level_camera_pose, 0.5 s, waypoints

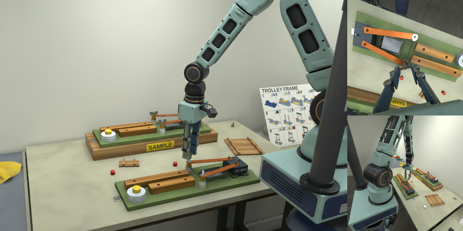R 79 526 1069, -2 100 1, -54 0 -84, 35. Base. Camera 627, 1 35 94, 100 -4 0
R520631517498600501446500416035 B500500500

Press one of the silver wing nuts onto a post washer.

R520634517498600501446500416026
